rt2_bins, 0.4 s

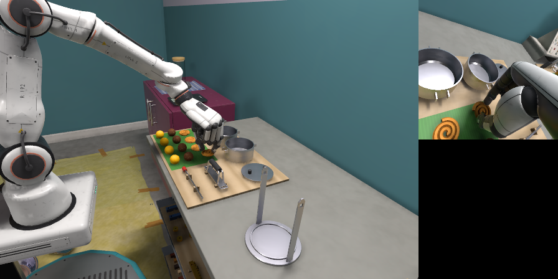R 600 97 54, 1 -1 -100, 78 -63 1, 12, tips 21 42 177, 22 88 178, 10 62 93, -14 57 83, -30 58 75. Base. Camera 348 -704 508, 27 85 -45, 95 -30 0

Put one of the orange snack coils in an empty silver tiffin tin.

0 155 121 168 128 128 128 255 127 125 129 127 131 129 128 129 130 128 129 129 128 128 130 128 128 128
